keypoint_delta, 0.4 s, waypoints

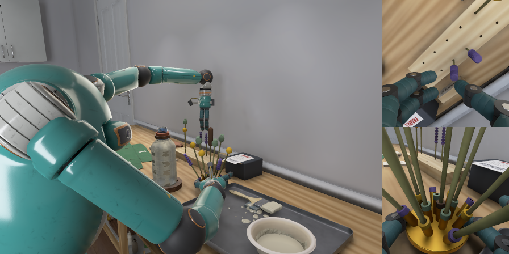R 70 413 963, 6 21 98, 99 -14 -3, 89, tips 0 -56 149, 12 76 146, -12 24 146. L 63 264 1243, -2 100 -10, 19 10 98, 21, tips 0 20 145, 12 -19 146, -12 -16 146. Base. Camera 447, -1 21 98, 100 3 0

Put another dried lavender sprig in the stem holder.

R500500500516498499486503500t500504501i500500500m500495498 L501508512501501508500502499t500500499i500501500m500497501 B500500500
